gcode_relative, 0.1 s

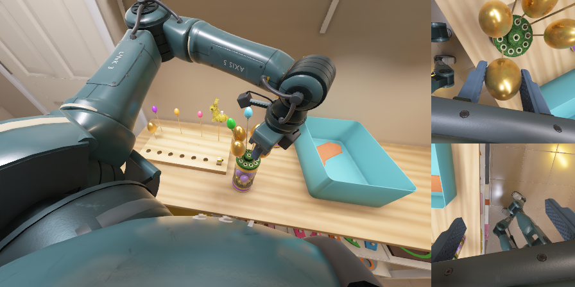R 409 -378 484, -1 0 -100, -70 -72 1, 110. L 378 106 308, 18 17 -97, 97 -18 14, 44. Base. Head 37 46. Camera 94 48 600, 56 42 -72, 60 -80 0

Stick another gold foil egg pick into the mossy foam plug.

T2 G91 G1 X1.1 Y0.8 Z-3.6 A0.0 B-0.3 C0.0 S38.8
